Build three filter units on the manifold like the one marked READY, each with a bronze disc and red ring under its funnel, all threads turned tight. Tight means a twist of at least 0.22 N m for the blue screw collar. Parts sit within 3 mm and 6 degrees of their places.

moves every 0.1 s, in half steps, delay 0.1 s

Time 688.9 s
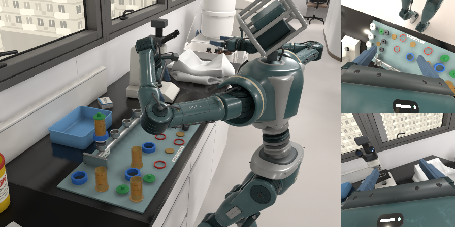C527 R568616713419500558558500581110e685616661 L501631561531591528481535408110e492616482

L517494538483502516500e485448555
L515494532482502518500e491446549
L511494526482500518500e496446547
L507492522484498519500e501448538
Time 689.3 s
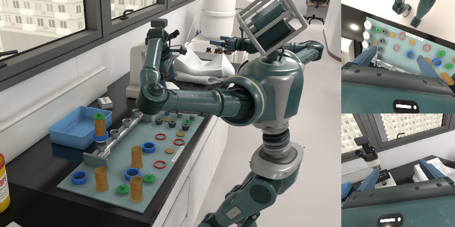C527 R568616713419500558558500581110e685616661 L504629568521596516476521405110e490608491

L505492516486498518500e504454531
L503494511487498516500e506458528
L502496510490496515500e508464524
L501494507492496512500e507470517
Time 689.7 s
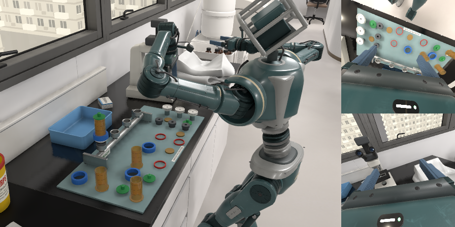C527 R568616713419500558558500581110e685616661 L505628572508600505476507403110e491597499

L500496504494498508500
L499496502496498507500
L499498502
hold
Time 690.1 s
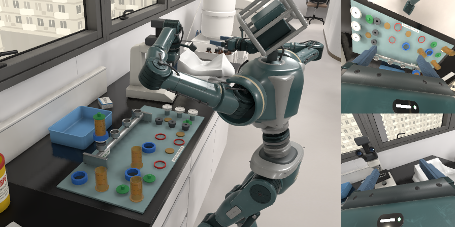C527 R568616713419500558558500581110e685615661 L505627573500600500478500402110e492593502

hold
L500498500500500500460
L503496504500500500460
L507504513500500500460
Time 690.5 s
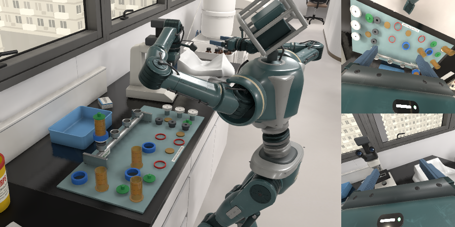C527 R568616712419500558558500581110e685615661 L506626573500600500478500402096e492592502

L513520522500500500460e501494521
L521544533
L526562542
L527580548
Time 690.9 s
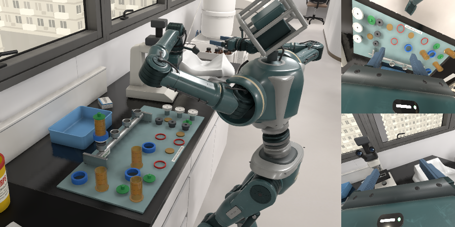C527 R568616712419500558558500581110e685616661 L510635580500600500478500402060e491593508

L529588549
L531592549501500498500
L531594549e494528560
L529594549e497528559
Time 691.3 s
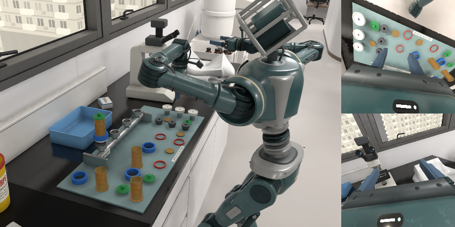C527 R568616712419500558558500581110e685616661 L515652590500600500478500402056e489598517

L528594546500500500500
L527594543
L524592541
L520584535
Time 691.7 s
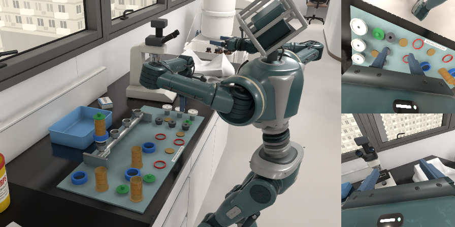C527 R568616713419500558558500581110e685616661 L522675600500600499478499402056e489608534

L517572529
L512554520
L508536511
L503520504
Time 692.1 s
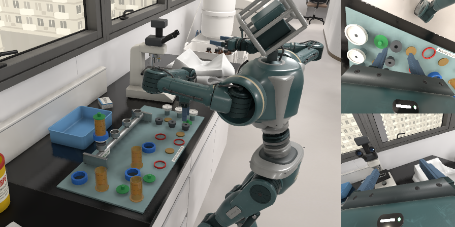C527 R568616713419500558558500581110e685616661 L524687605500600500478500402056e490615540

L499510502
L500504500
hold
hold
hold
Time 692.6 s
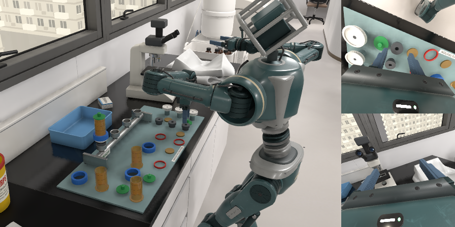C527 R568616713419500558558500581110e685616661 L525688605500600500478500402056e490616540

L501508503
L502518505
L502530505
L501538503e503514511
L500534500
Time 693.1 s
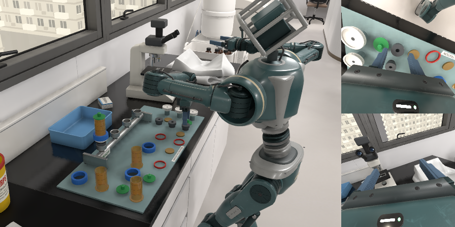C527 R568616713419500558558500581110e685616661 L525692606500600500478500402056e491618542

L500522500
L499510502
hold
hold
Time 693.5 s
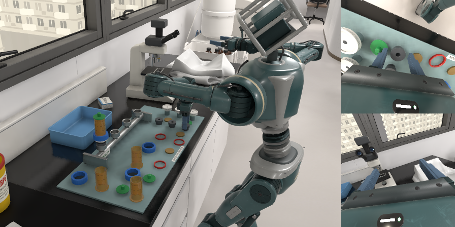C527 R568616713419500558558500581110e685615661 L525697606500600500478500402056e491620543

L501500498500500500479
hold
hold
hold
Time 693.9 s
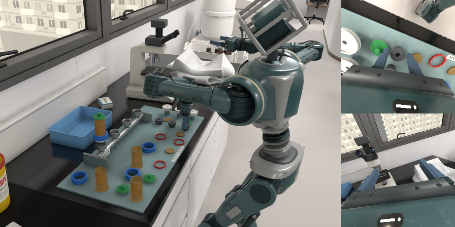C527 R568616713419500558558500581110e685615661 L525697606500600500478500402041e491620543

hold
hold
L500500500500500500494
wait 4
L500496500500500500490
L499492502
L494480499
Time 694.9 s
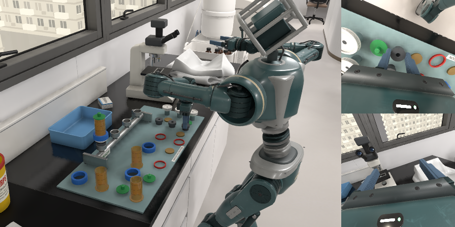C527 R568616713419500558558500581110e685615661 L525697606500600500478500402038e491619543

L486468497
L468454493
L448448487
L426448482
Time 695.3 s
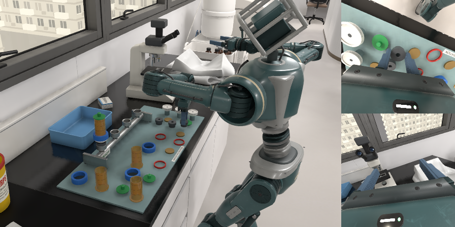C527 R568616713419500558558500581110e685615661 L521691605500600500478500402038e490616540

L413450480
L405454479
L404460478
L399464478
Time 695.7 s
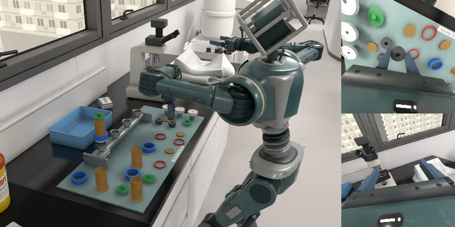C527 R568616713419500558558500581110e685615661 L501679600500600500478500402038e487611526

L399468478
L400470476
L398472475
L399476478e501492489
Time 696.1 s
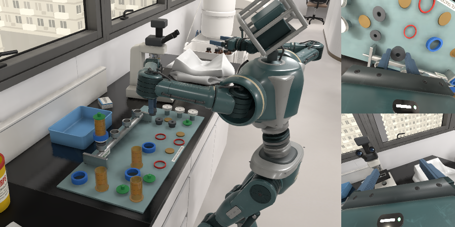C527 R568616713419500558558500581110e685615661 L482673596501600499478499402038e487611521

L404480478501500503500e501494494
L413488480e501500498
L426496482e500506504
L446506488e500508509
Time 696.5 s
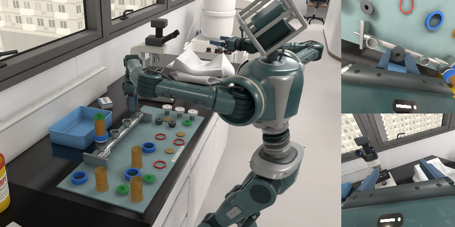C527 R568616712419500558558500581110e685616661 L460668590500600500478500402038e487611520

L465510493e501504507
L484512496
hold
L500504500
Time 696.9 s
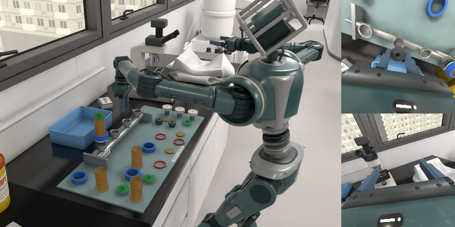C527 R568616713419500558558500581110e685616661 L454670589500600500478500402038e487611522

hold
hold
hold
hold
L508502497
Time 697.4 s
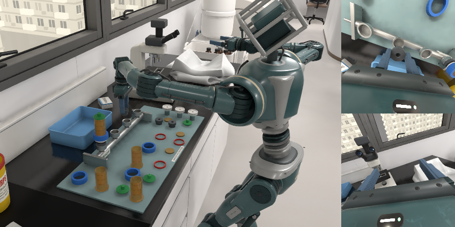C527 R568616713419500558558500581110e685616661 L454670589500600500478500402038e487611522

L515510497
L513526497
L506542501
L502546501
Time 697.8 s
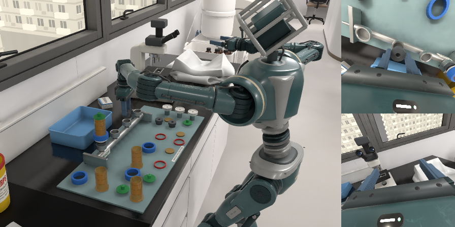C527 R568616712419500558558500581110e685616661 L456674589500600500478500402038e486612520

L500538500
L501528498
L500522500
hold
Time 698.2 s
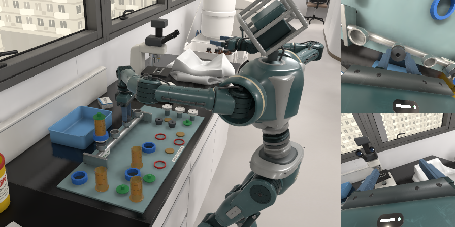C527 R568616712419500558558500581110e685616661 L456681589499600500478500402038e486616520

L501516498
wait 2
L501508498499500497511
L501500498
L500492500
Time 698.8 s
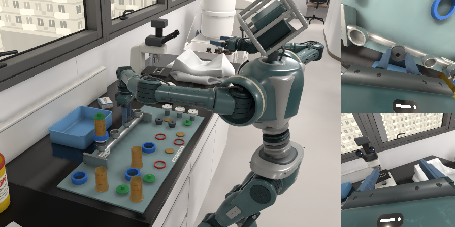C527 R568617713419500558558500581110e685616661 L456681589500600500478500402044e486616520

L500478500
L500478500
L500482500
L500488500
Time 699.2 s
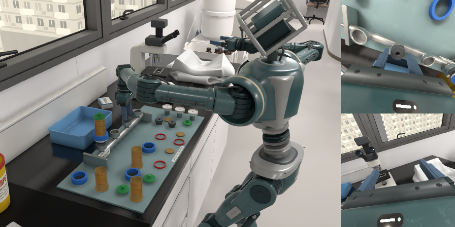C527 R568616712419500558558500581110e685616661 L456678589500600500478500402049e486615520

hold
hold
L498502499500500500473
hold
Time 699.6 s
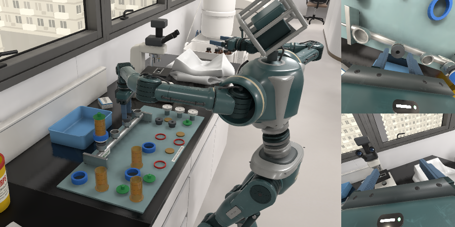C527 R568616713419500558558500581110e685616661 L456676589501600500478500402049e486614520

hold
hold
hold
hold
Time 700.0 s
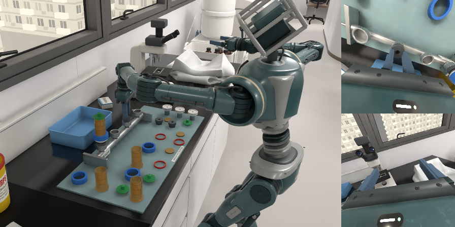C527 R568616713419500558558500581110e685616661 L456677588501600500478500402022e486614520

hold
L499510502
L502522501
L502532501
L500536500
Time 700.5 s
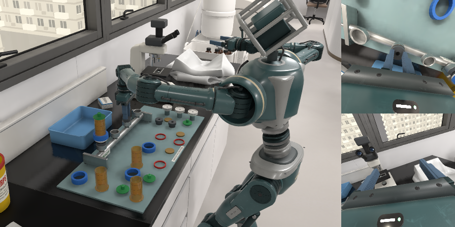C527 R568616712419500558558500581110e685616661 L456679589500600500478500402022e486615520

L500544500
L501544498
L501546498
hold
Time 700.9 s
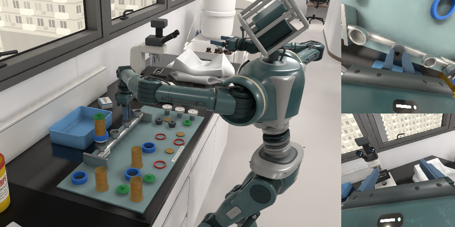C527 R569616712419500558558500581110e685616661 L456680589499600500478500402022e486616521

hold
L501534498
L501524498
L500512500
